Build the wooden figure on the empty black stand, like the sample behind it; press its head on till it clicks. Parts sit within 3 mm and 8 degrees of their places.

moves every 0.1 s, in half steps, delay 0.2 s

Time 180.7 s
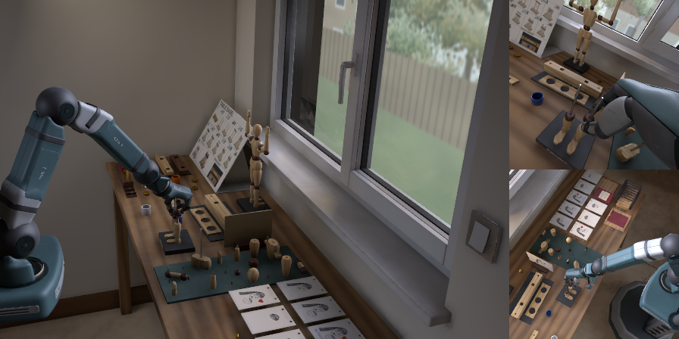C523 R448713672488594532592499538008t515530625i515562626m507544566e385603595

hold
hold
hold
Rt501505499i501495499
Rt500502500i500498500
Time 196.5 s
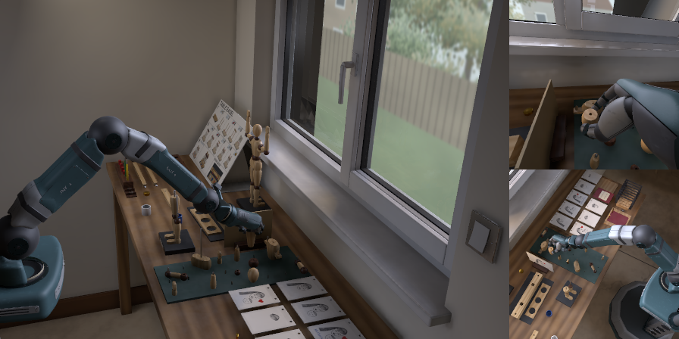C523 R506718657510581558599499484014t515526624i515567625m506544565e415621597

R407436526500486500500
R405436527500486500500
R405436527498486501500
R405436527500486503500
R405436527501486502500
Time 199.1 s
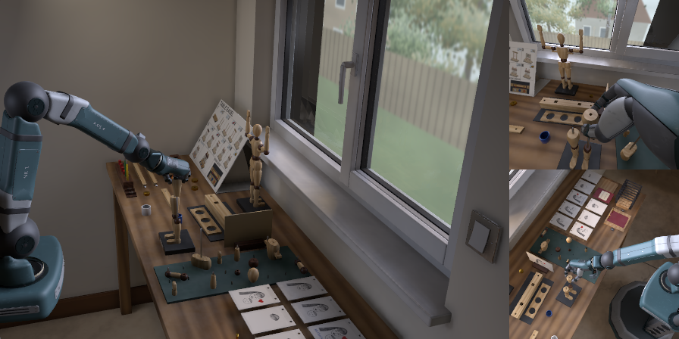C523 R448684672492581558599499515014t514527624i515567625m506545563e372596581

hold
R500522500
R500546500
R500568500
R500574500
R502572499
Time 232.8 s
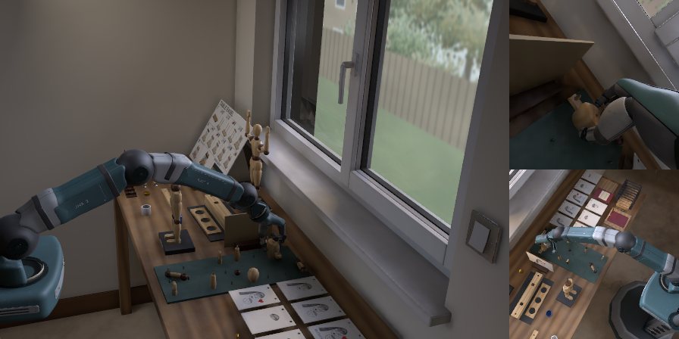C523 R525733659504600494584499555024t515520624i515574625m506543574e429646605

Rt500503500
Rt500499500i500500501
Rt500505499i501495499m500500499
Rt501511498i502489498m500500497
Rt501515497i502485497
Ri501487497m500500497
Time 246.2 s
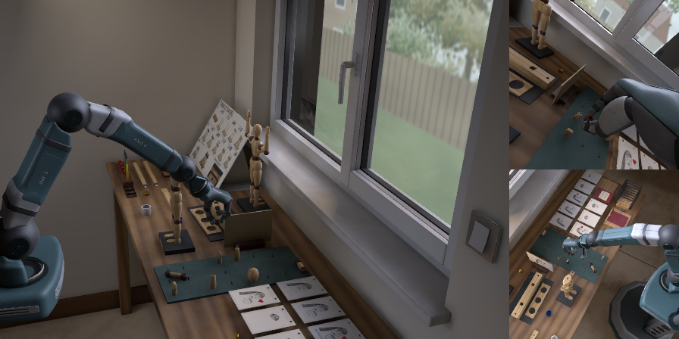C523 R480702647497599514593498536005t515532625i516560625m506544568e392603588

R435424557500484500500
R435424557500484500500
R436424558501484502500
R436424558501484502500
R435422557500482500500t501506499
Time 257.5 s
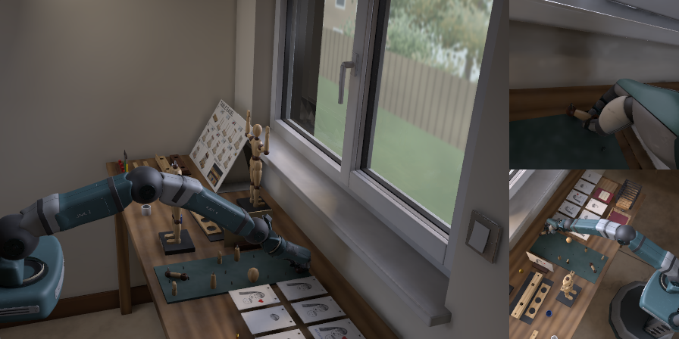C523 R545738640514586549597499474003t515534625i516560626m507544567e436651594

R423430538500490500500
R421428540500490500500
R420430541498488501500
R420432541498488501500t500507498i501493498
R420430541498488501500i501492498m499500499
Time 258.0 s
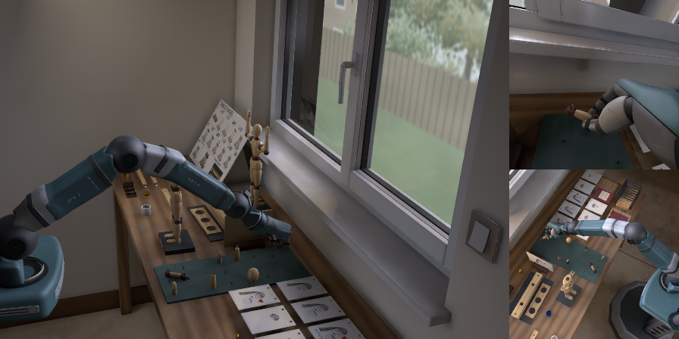C523 R528720648512586550598498481003t515534625i516560626m507544567e424631595

R420430541501488502500t500508498m500500498
R421430542501488502500
R421430542501488502500m500500498
R420430541498488501500
R420430541498486501500
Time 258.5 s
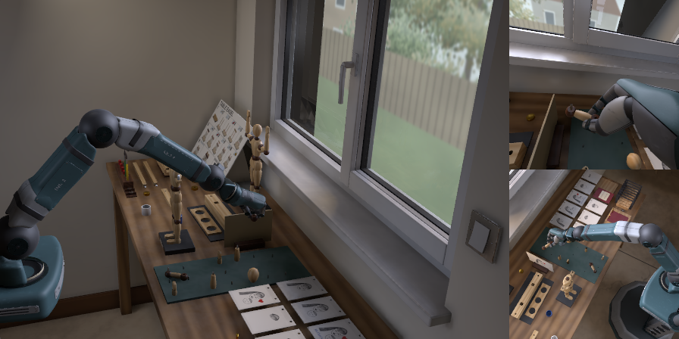C523 R507702658507586551600498491002t515534625i516559626m507544566e408615594

R421430542498486501500
R421432542500486500500
R418434542500486500500
R415438542501486502500
R412442545501484502500
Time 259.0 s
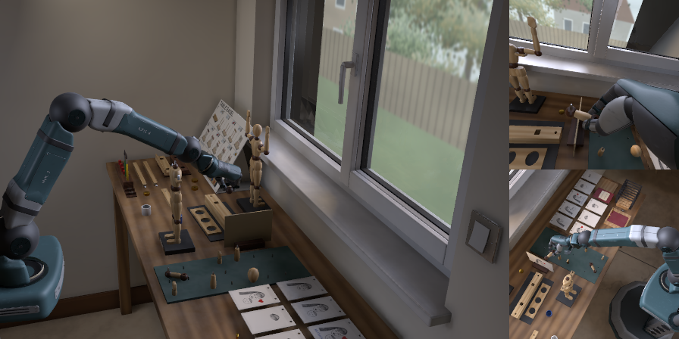C523 R489686667501586551600498502002t515534625i516559626m507544565e393604591

R411446546500482500500
R408456548498482501500
R403468549498480501500
R400482552500480500500
R402494551501480502500
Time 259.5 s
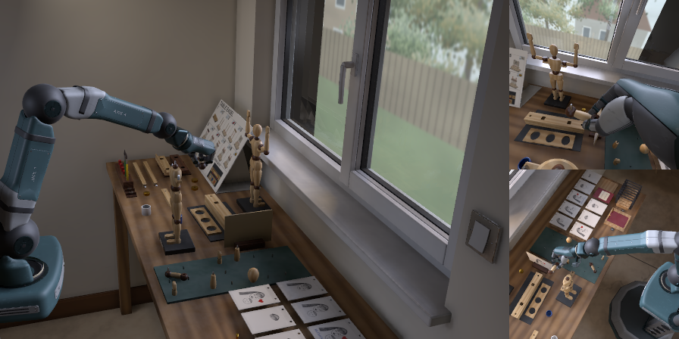C523 R464670678493586550598498517002t515534625i516559626m507544565e379599586

R420510541501484502500
R442520530500488500500
R467516517t501507498i501493498
R486506509t501505498i501495498m500500501
Rm500500502
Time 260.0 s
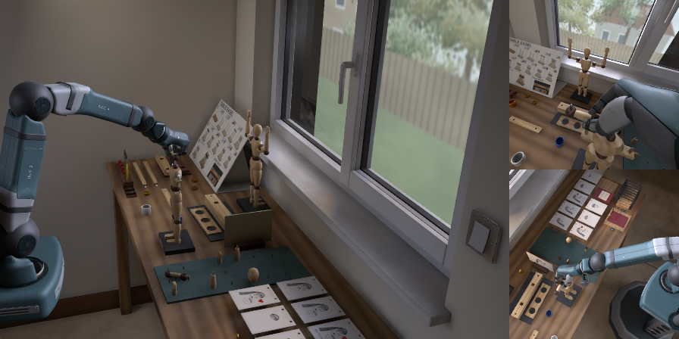C523 R443670689485586549595498532002t515534625i516559626m507544565e373597585

R498500501500500500500
Rt501506499m500500502
hold
R500502500498502504500
R500504500496504508500
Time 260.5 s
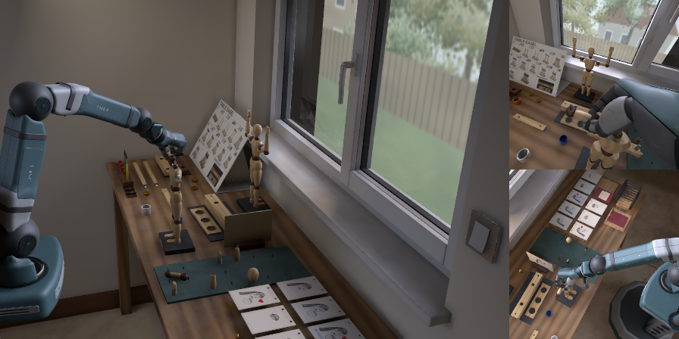C523 R441670690485586549594498533003t515534625i516559625m507544567e373597586

R501506502498506510500
R503508500498506510500
R502510499
R500510500
R500508500
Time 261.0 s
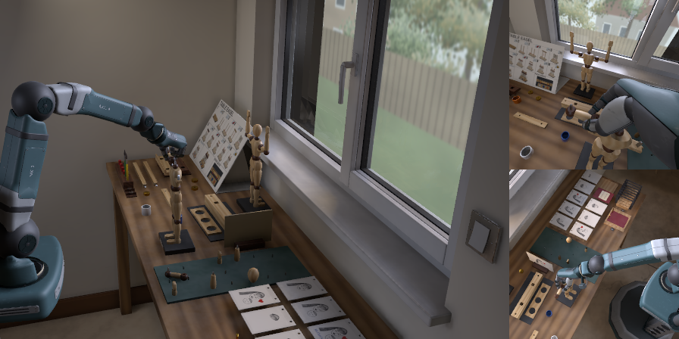C523 R441672690481586548595505530003t515534625i516560625m507544568e374598587

R500510500
hold
R500504500
hold
hold
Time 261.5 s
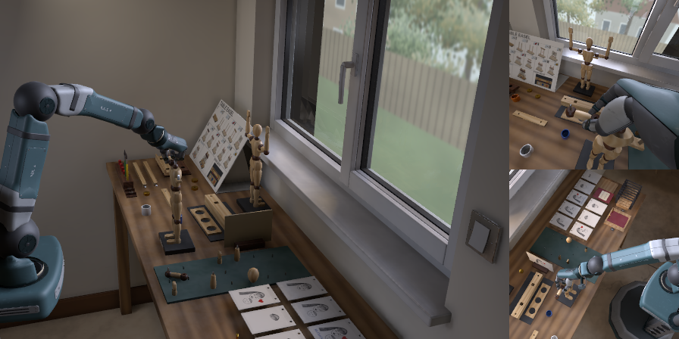C523 R441674690481586547595505529003t515534625i516560625m507544568e375598588

hold
hold
R502510499
R502520499
R502518499
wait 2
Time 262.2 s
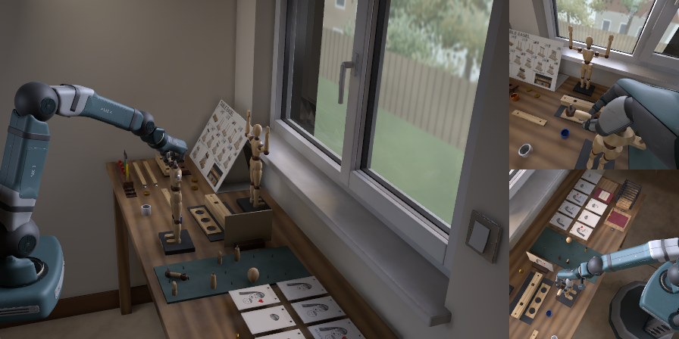C523 R441676690481586547595505529003t515534625i516560625m507544568e375598588

hold
R500500500t501503499i500497499
Rt499500500i500499500
Rt500498500i500502500
Rt500496500i500504500
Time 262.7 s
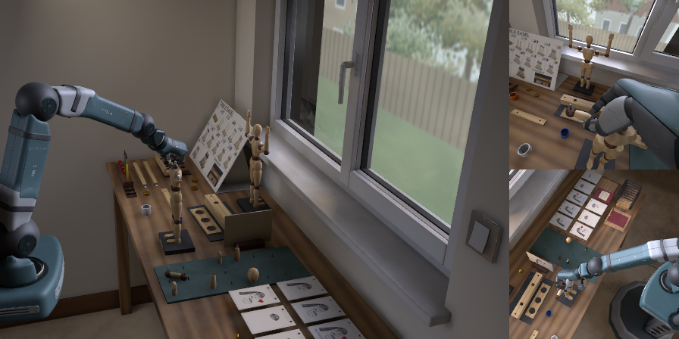C523 R441677690481586547595505529003t515534625i516560625m507544568e376598589

Rt501492500i500507500m500500502
Rt500494500
Ri499503500m500500502
Rt500500499m500500502
Rm500500502
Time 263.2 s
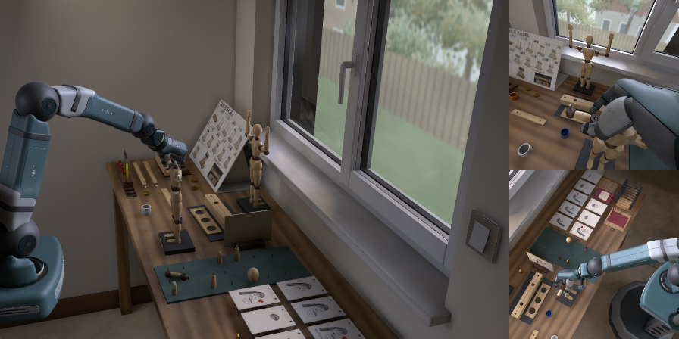C523 R441677690481586547595505529014t515526625i516567626m507544569e376598589

Rm500500502
Rm500500502
Rm499500502
hold
R502488493500502500500m500500502
R507464481500504500500
R518450462491504502500
R526454444481502505500
R531478438469498510500
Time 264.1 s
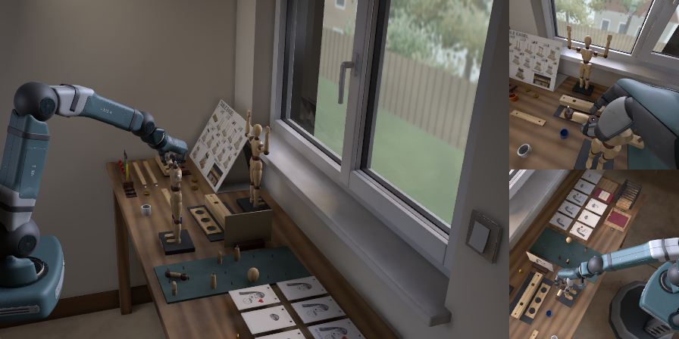C523 R442674688481586548596505528013t515527624i515567626m506544574e374598587

R533510439460492515500
R532536445457488520500
R533546446457486523500
R523550455467486520500
R505554472479490512500
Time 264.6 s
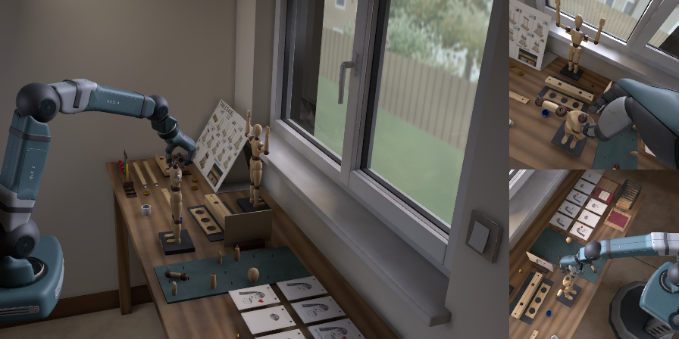C523 R449672673471593522593523528013t515527624i515567626m507544574e378599587

R493544488491494505500
R493522495497498503500
hold
hold
hold
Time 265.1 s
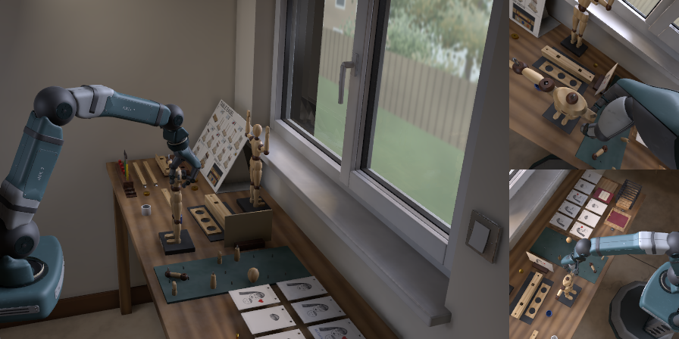C523 R450683666460592503588537530013t515527624i515567626m507544574e385602592

hold
R515500503
R529500507500502500500
R535502510500504500500
R533502512
R531500516502502499500
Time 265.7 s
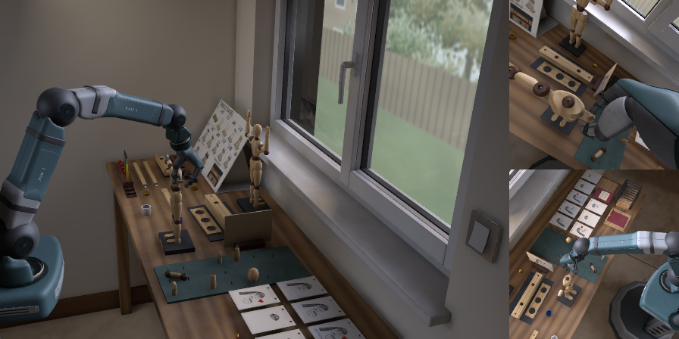C523 R452683666460592503588537529013t515527624i515567626m507544574e387603593

R529500520
R525500524
R522498529
R517500533500498500500
R510500534500496500500
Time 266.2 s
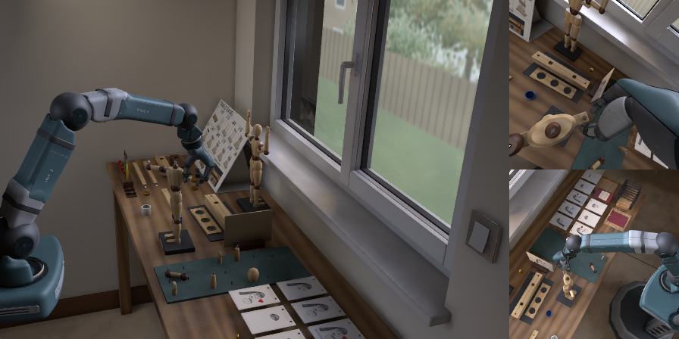C523 R460683670460592504589537527013t515527624i515567626m507544574e393607598

R505500535500496500500
R501500536500496500500
R497500537500496500500
R491500536500494500500
R486500533500494500500
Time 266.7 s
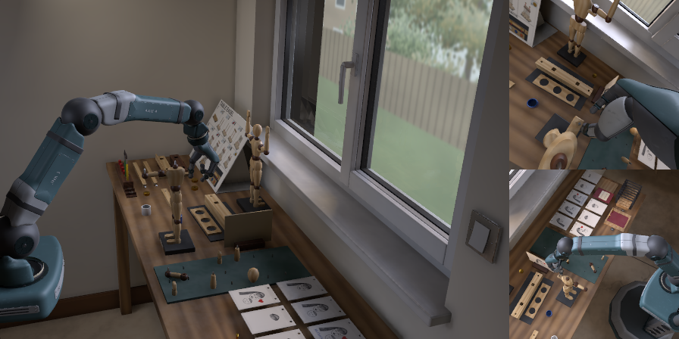C523 R463683680460592503588538530013t515527624i515567626m507544574e397612604

R483500530502494499500
R477500529502494499500
R472498526500494500500
R470500520500494500500
R467500517500494500500
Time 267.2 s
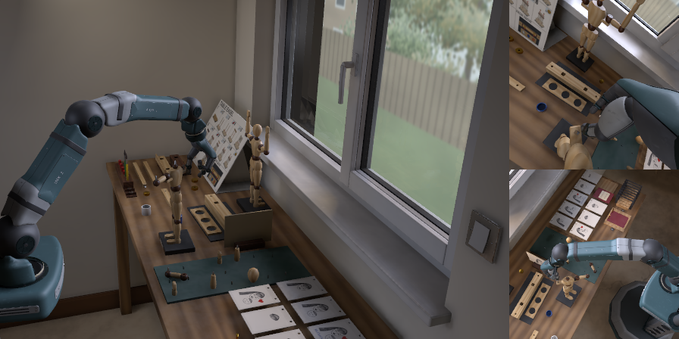C523 R460683688460592501586537535013t515527624i515567626m507544574e397615609

R468500511500494500500
R471498509500494500500
R480500504
hold
hold
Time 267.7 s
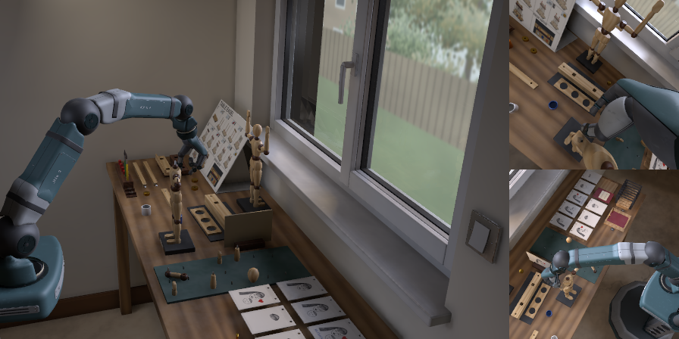C523 R452683692460592499584537540013t515527624i515567626m507544574e394613610

hold
R526494484502498496500t500494500i500505500
R550490463502496490500
R565496443503492487500
R565508431502488483500
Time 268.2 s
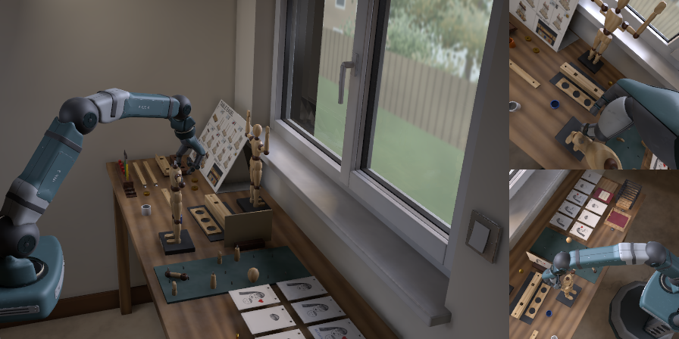C523 R451683692460592498584537540014t515527624i515567626m507544574e394613609

R554526421502486480500
R542540413501484479500
R524554413501484479500
R512564417499486480500
R500570419497486481500
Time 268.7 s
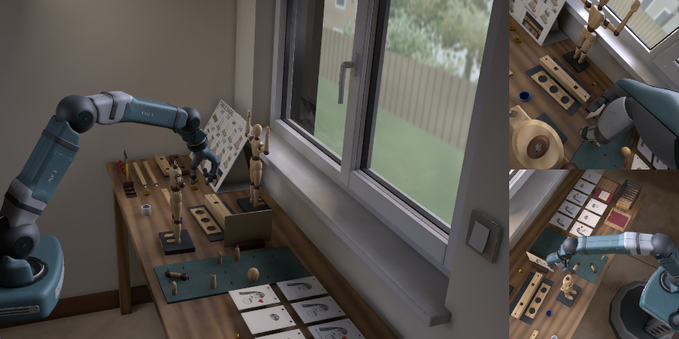C523 R467687673475597497583523550022t515521624i515572626m507544574e394608599

R494574421496486483500
R491576424496488483500
R491574424496488483500
R491574424496490483500
R490574425494490484500
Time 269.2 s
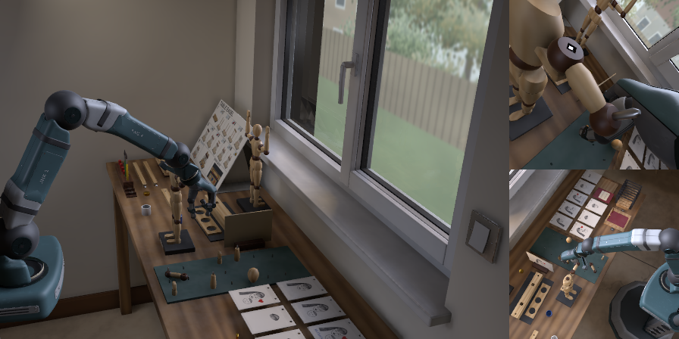C523 R468705653493600493579510560022t515521624i515572626m507544574e391604591

R490576425493490482500
R491574427493490482500
R492566434494492484500
R493552448494494487500
R496528470
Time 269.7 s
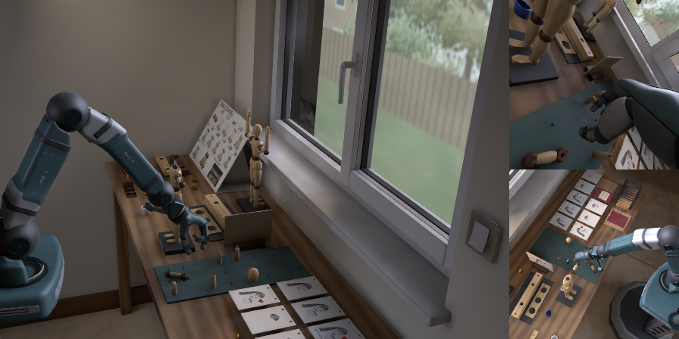C523 R466725633509599489574501567022t515521624i515572626m507544574e394604588

R500510487
hold
hold
hold
hold
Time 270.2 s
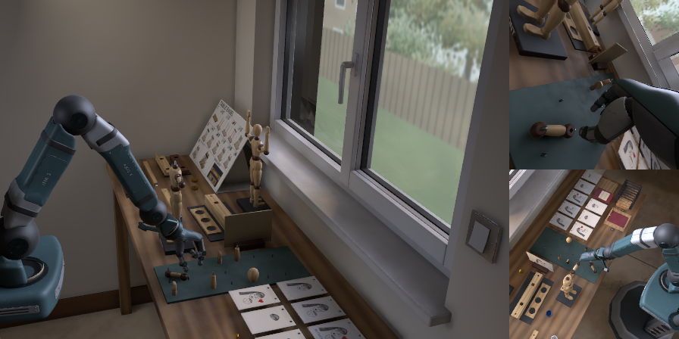C523 R465732626516598486572498569022t515521624i515572626m507544574e397606588

hold
R500498500
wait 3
B496500500
B485500500
B474500500
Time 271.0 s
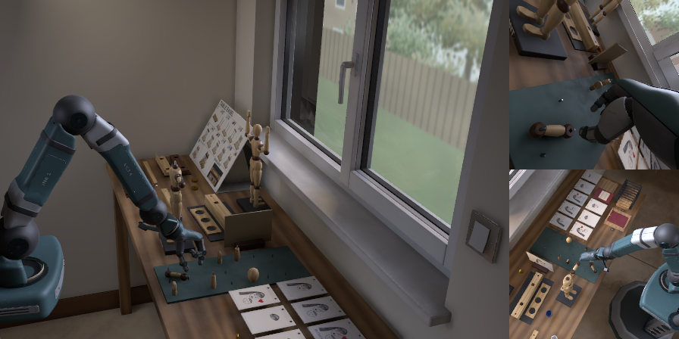C523 R465732626516598486572498569022t515521624i515572626m507544574e397606588

B472500500
B482500501
hold
hold
hold
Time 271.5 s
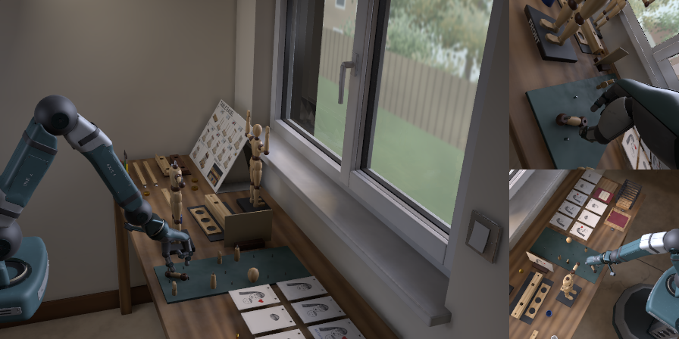C523 R454731624516598486572498569022t515521624i515572626m507544574e387606586

hold
hold
hold
R502516499
R502530499
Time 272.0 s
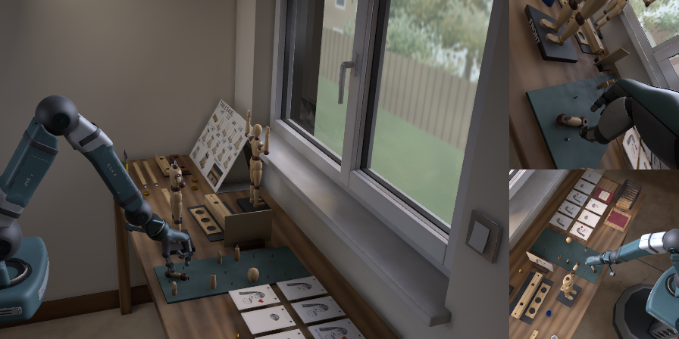C523 R455732624516598486572498569022t515521624i515572626m507544574e387606586

R503538500
R500534500
R499520498
hold
R500500500
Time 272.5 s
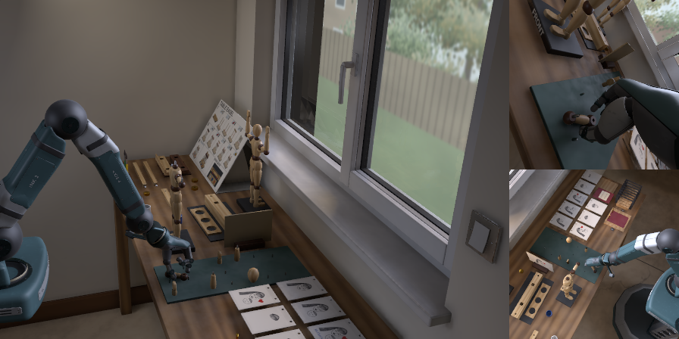C523 R455739624515598486572498569022t515521624i515572626m507544574e392609589

hold
Rt500505500i500494500
hold
Ri500494500
Rt500504500i500494500
Rt500503500i501494500
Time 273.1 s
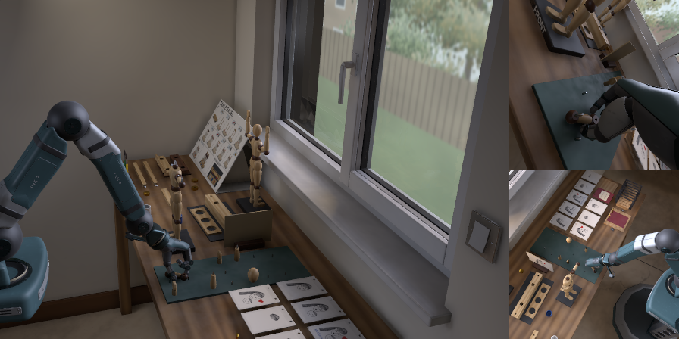C523 R455739624516598486572498569015t515525624i515567626m507544574e393610589

Rt500504500i501493500
Rt500504500i501493500
Rt500499500i501493500
Rt500498500i501493499
Rt500504499i500495498m500500499
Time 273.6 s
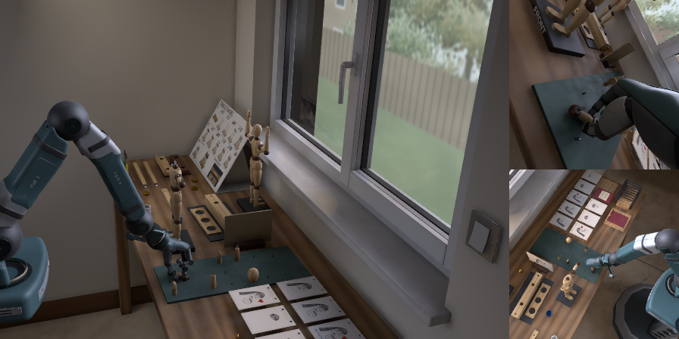C523 R455739624516598486572498569007t515529624i516559626m507544574e393610589

Rt501510498i501495497m500500497
hold
Ri501495498m500500497
Ri500493498m500500497
Rm500500497
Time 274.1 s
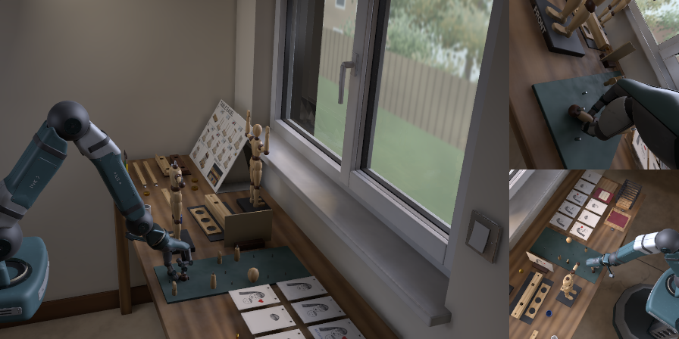C523 R455739624516598486572498569006t515530624i516557625m507544572e393610589

Ri501493498m500500497
hold
Rt500505499i501495499m500500498
Rt500502500i500498500m500500501
Rt500499500i500501500
Rt500497500i499503500
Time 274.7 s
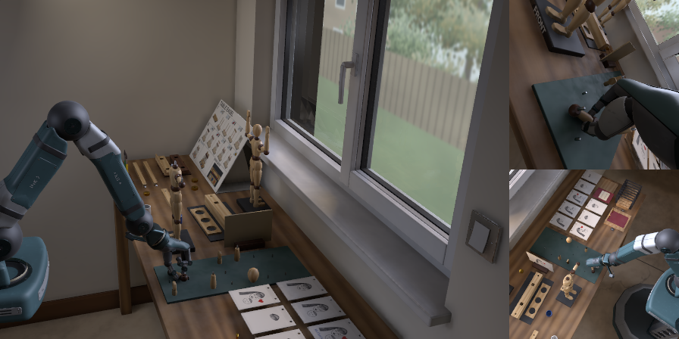C523 R455739624516598486572498569006t515530624i516557625m507544568e393610589

Rt500495499i499505499
Rt500494500i499510499m500500502
Rt500498500i500508500m500499503
Rt500502500i500505500m500499504
Rt500503500i500501500
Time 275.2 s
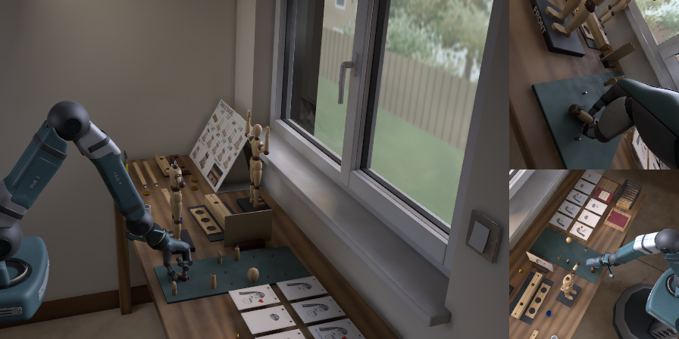C523 R455739624516598486572498569013t515525624i515562625m507544569e393610589

Rm499500502
hold
hold
R499486498495490494500m500500501
R497470497490482488500
R496464498487478485500
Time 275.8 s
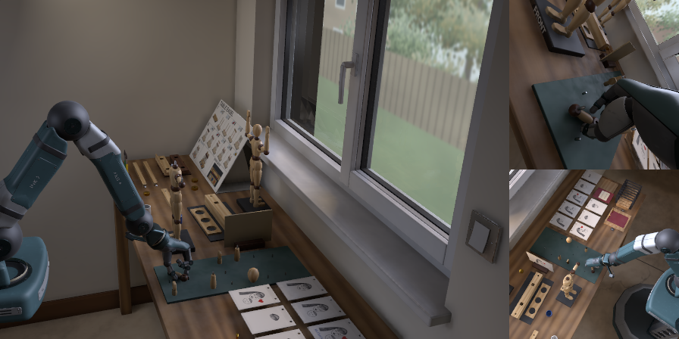C523 R455739624516598486572498569014t515526624i515567625m506543574e393610589

R499468498488480486500
R499482498492488494500
R499494498496496498500
hold
hold
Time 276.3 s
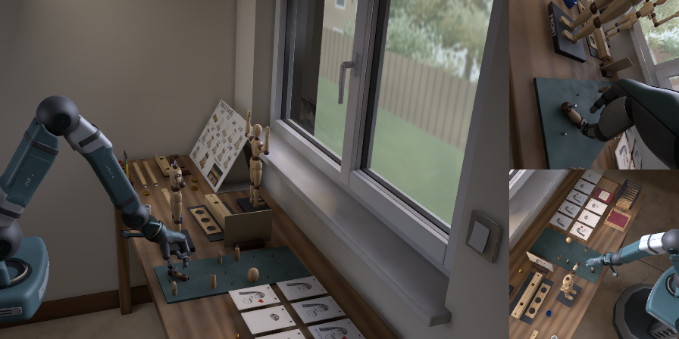C523 R455732624528594481560498580014t515526624i515567625m506543574e387606587

R500514500
R500528500
R501536502500500500500
R501532502
R500520500
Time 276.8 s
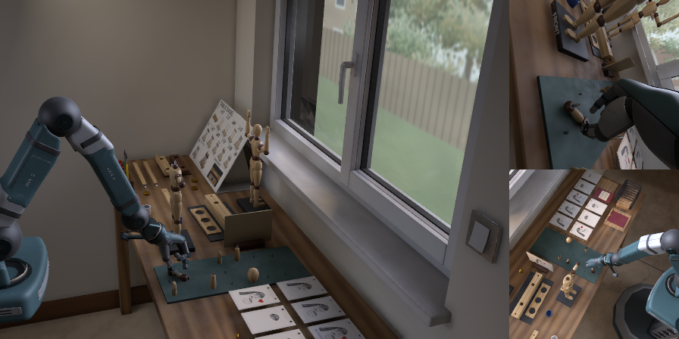C523 R455735623528594481560499580014t515526624i515567625m506543574e389607588

hold
hold
hold
Rt500504500i500496500
hold
Rt500504500i500496500
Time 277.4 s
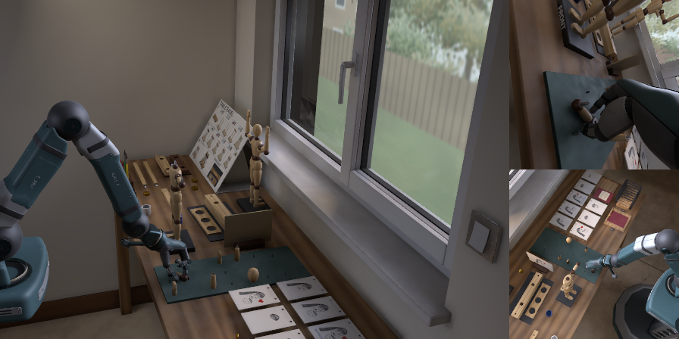C523 R455739624528594481560498580013t515527624i515567625m506543574e393610590

Rt500504500i500496500
Ri500496500
Rt499503500i500495500
Rt500504500i501495500
Rt500501500i500499500
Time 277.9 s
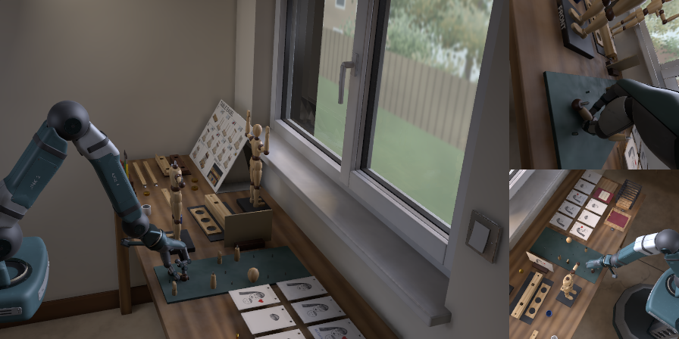C523 R455739624528594481560498580005t515532624i516561625m506543574e393610590

Rt501504498i501496498m500500499
Rt501506498i501494498m500500497
Rt501507498i501493498
Rm500500497
Rm500500497
Rm500500497
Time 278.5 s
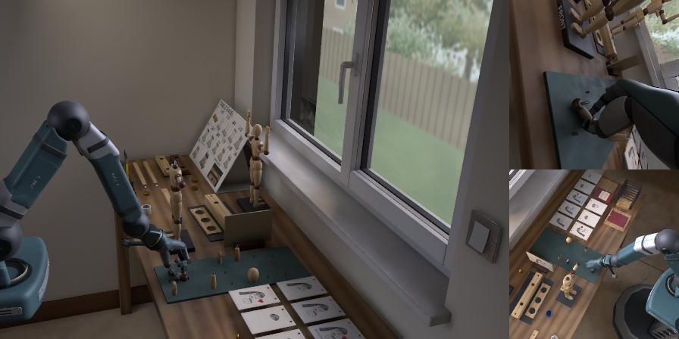C523 R455739624528594481560498580003t516534624i516559625m506543572e393610590

Rm500500497
R500500497503506503500
R502500499509516511500m500500497
R503498497516526516500
R505498496519534520500
R503498495522538520500m500501498
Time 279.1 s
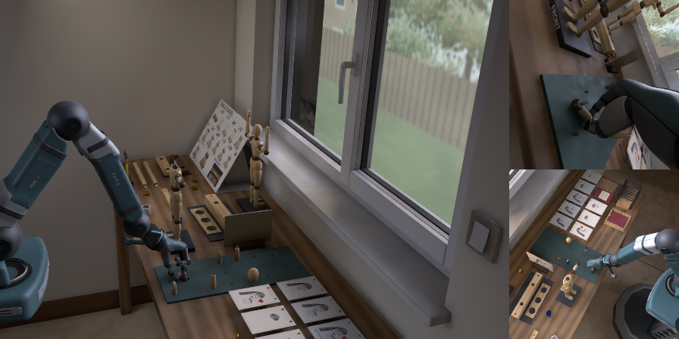C523 R455739624522596483566498575003t515534624i516559625m506544567e393610589

R501500494523540518500
R501500494524540516500
R501500494526540515500
R501500494526540512500
R498502494526540509500
